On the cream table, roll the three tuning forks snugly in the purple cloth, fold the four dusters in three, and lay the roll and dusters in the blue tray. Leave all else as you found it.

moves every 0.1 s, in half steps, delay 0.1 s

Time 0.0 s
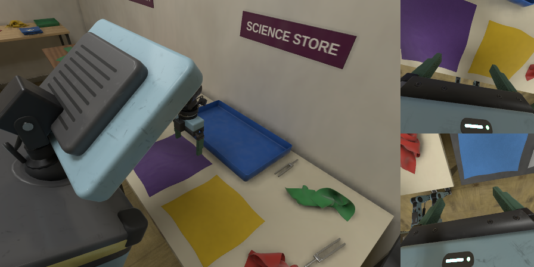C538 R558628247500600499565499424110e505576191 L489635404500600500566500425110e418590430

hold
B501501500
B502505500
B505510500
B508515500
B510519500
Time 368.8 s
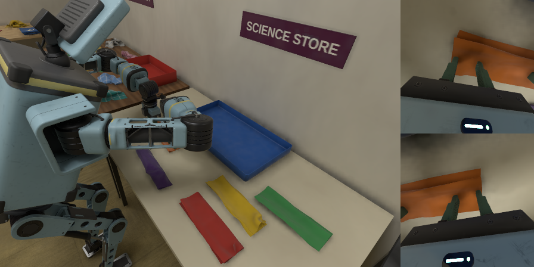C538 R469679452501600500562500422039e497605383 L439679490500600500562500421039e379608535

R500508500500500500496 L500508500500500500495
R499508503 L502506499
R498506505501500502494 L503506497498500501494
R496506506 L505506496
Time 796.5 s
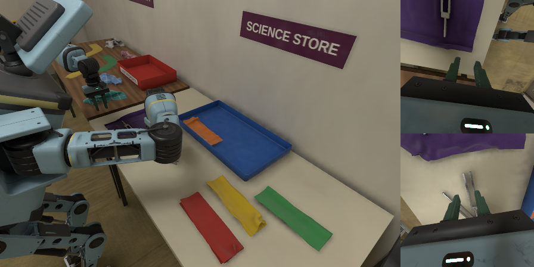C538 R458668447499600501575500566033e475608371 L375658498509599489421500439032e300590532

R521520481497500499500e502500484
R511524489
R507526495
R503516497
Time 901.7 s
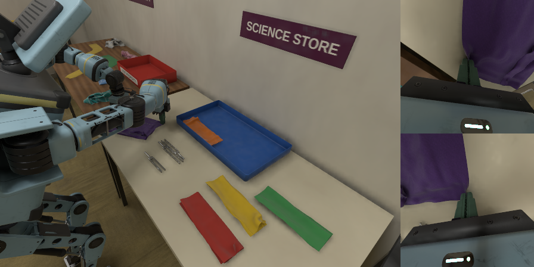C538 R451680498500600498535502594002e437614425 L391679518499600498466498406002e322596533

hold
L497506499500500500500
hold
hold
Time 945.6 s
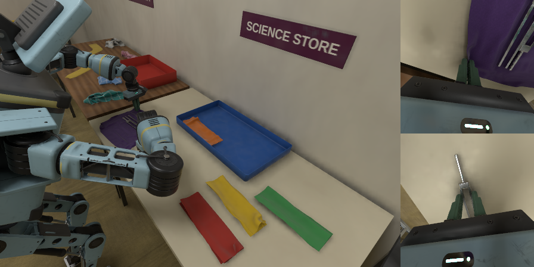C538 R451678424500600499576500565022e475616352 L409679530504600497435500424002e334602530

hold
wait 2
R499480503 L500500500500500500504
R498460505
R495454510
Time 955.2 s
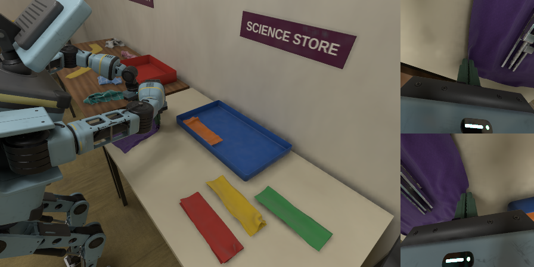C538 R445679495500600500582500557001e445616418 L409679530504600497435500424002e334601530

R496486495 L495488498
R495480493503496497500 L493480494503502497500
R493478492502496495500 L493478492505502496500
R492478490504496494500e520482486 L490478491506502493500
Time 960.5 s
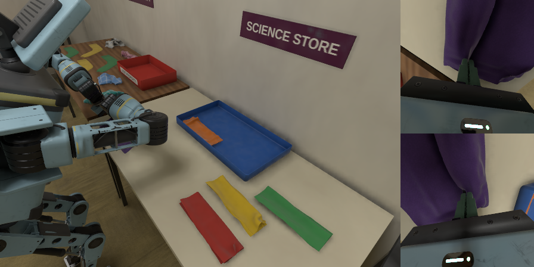C538 R423676471529591529563459566001e460615401 L386677505532591527439541433005e309602533

R497502497 L497500497
R497502497500500500506 L497500497500500500504
R497500497 L497500497
R497500497 L497502497
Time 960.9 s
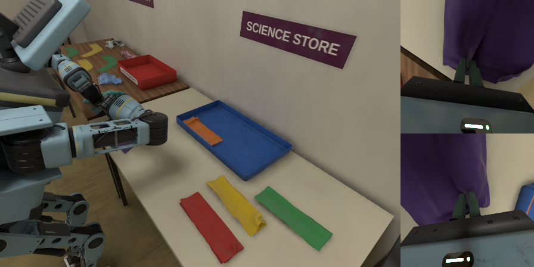C538 R422676471529591529563459566015e460615401 L385677504532591527439541433015e309603533

hold
hold
hold
hold
hold
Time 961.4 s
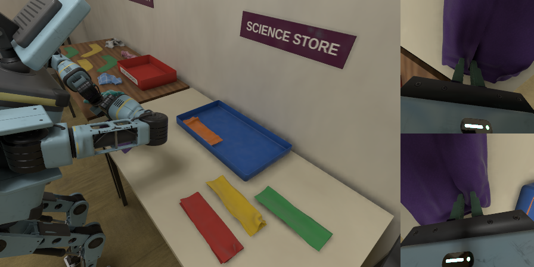C538 R422676470529591529563459566015e460615401 L385677504532591527439541433015e309603533

hold
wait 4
R496484495499498503503 L494482496499500503504
R490468491496498506507 L490466491495502504508e492472501
R488462485493500509500 L487462488492502507500e490468502
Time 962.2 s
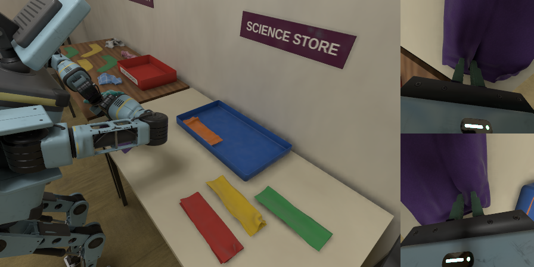C538 R421672470527592529563461567022e461614401 L384673503530592525438539432023e308600533

R486468480491500510503 L483466485489502511503
R485476467487500511500e509484490 L481474479487506516500
R487484454482500515503e513488482 L482480475484508519504
R490492442479500519500e517496472 L484486470481510522500
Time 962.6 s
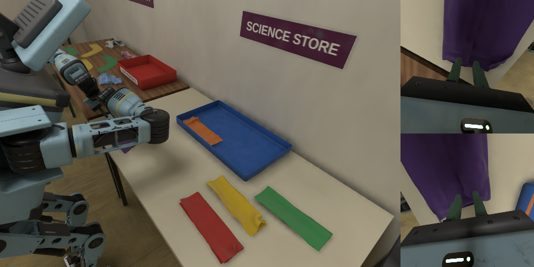C538 R418667464520596522565471570028e463611398 L381668500523596517433528432030e307595533

R492496435479500519500 L483492468478512526500
R492498439483500517500 L482496470480512525500
R490504446484500515500 L478502472485510523500
R490512452487500511500 L474510471489510521500
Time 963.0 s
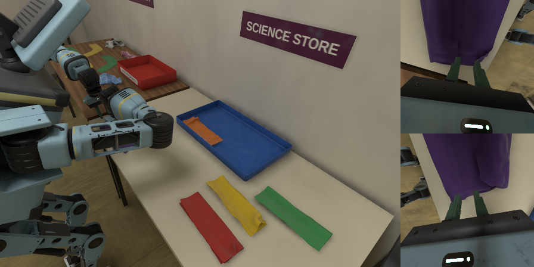C538 R416666451507599508568489573028e467612391 L377666493506600501424506435030e311593533

R490520457488500509500 L472518472490510519503
R493524464492500507500 L476522477493510516500
R494522474494500507500 L483520483494508511500
R497512486 L490512491
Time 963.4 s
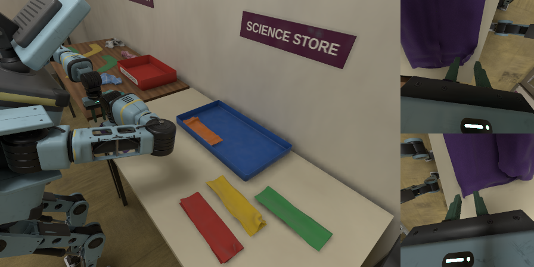C538 R414670442500600501568499573028e468615387 L372670488493600495420491441033e315595533

L497504497499500503500
hold
L500500500
hold
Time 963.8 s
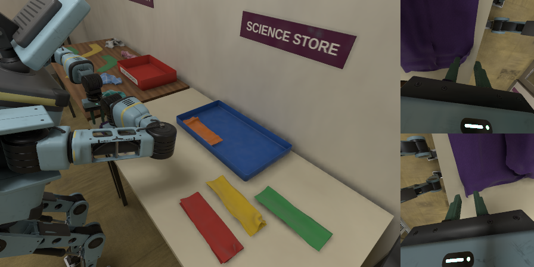C538 R414671441499600500568500573028e468616387 L371671487491599494419489442033e315596533

hold
R498510501 L500508500501502497500
R497520499499500498500 L503518501502504495503
R497526497501500497500 L503526501504506494500
R499526498 L503528503504506494500
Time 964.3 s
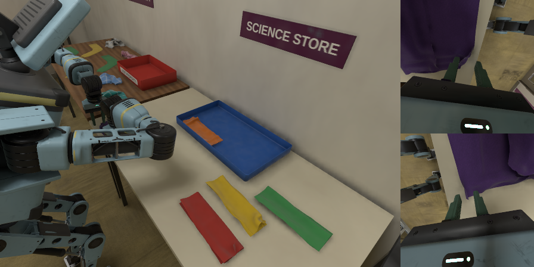C538 R414675441500600501568499573028e468618387 L371674487494600496418493444036e315597533

R499522498 L503524501504504494500
R499518498499500498500 L503518501504504494500
R497510499 L502510499
hold
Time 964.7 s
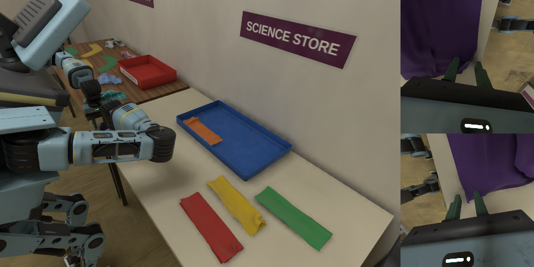C538 R413679441501600500568499573028e467620387 L372678487497600498416497446036e315600533

R500500500
hold
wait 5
R500502500 L500502500
R500504500 L500504500
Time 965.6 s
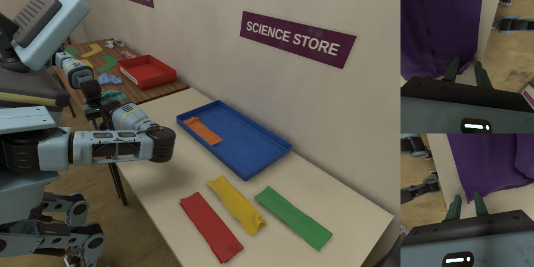C538 R413679441501600500568499573028e467620387 L372679487497600498416497446036e315600533

R500506500 L500506500
R500506500 L500506500
R500506500 L500504500
R500506500502500499495 L500504500500500500494
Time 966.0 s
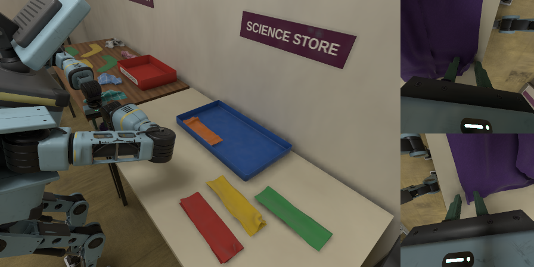C538 R413680441502600501568499573028e467620387 L372679487497600499416497446036e315600533

R500508500 L500506500
R500508500498500501495 L500506500500500500494
R502506499 L498504501498500501494
R502506499499500503495 L498504501499500503494
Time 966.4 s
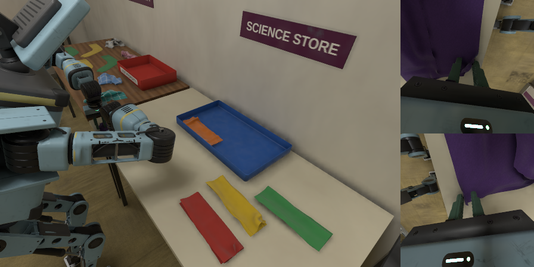C538 R414680441502600501568498573018e467620387 L372680487498600499416498446024e315600533

R503506501
L500506500499500503497
L500504500498500501500
R500506500500500500496 L500504500500500500495
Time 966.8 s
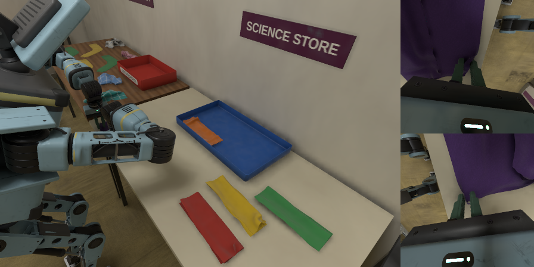C538 R414680441501600501568498573009e467620386 L372680488498600499416497446012e315600533

R503506501
L498504501499500503496
R503506501498500501497
L500506500498500501497
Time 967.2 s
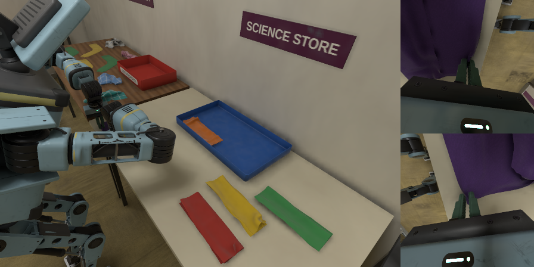C538 R414680442501600501568498573003e467620386 L372680488497600498416497446003e316600533

R503506501500500500497 L500506500500500500500
hold
R503506501 L498504501
hold
L500506500498500501504
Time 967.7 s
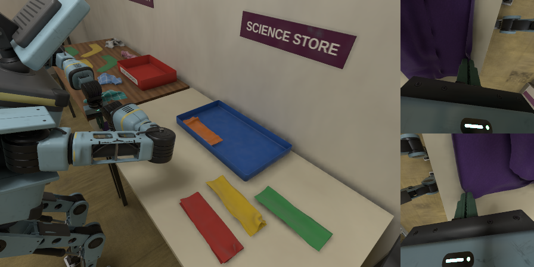C538 R414680442501600502568498573001e467620386 L372680488498600499416497446003e316600533

R502506499500500500504
L498504501
hold
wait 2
R503496501496500501500 L499496503500498500500
